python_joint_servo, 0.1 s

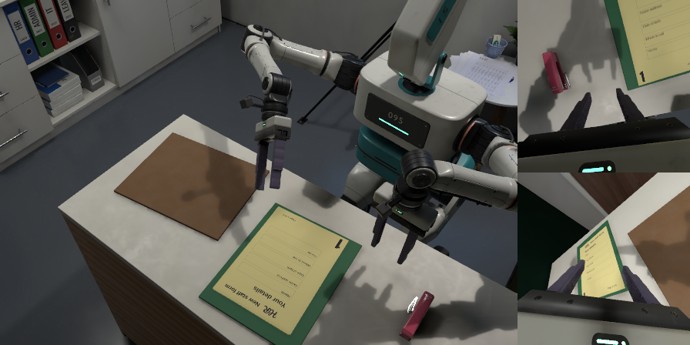R joints 119 50 -97 109 -92 49 92, 570 -93 117, 64 49 -59, -14 -68 -72, 90. L joints 118 41 -91 87 -73 105 -129, 489 228 78, 7 0 -100, 5 -100 0, 60. Torso joints 97. Base. Camera 1146 480 1026, -47 -50 -73, -71 70 -1
right.servo_j([2.069, 0.873, -1.699, 1.909, -1.603, 0.849, 1.614])
right.gripper.move(0.090)
left.servo_j([2.057, 0.714, -1.593, 1.512, -1.268, 1.834, -2.255])
left.gripper.move(0.060)
torso.move(0.097)
base.move(0.000, 0.000, 0.000)

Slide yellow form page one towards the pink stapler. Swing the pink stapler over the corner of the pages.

right.servo_j([2.081, 0.780, -1.719, 1.840, -1.588, 0.857, 1.486])
left.servo_j([2.057, 0.714, -1.593, 1.512, -1.268, 1.833, -2.255])
